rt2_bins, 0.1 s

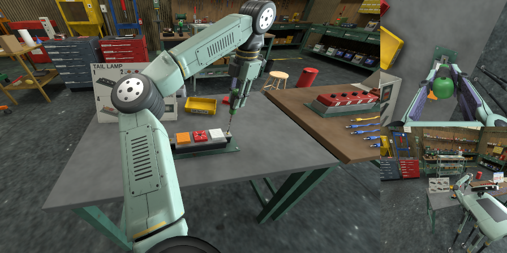R 693 -229 222, 2 1 -100, -94 -34 -2, 31. Base. Head -7 40. Camera 241 -10 496, 76 -9 -64, -11 -99 0

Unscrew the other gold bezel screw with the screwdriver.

0 127 128 128 128 128 83 198 128 128 128 128 128
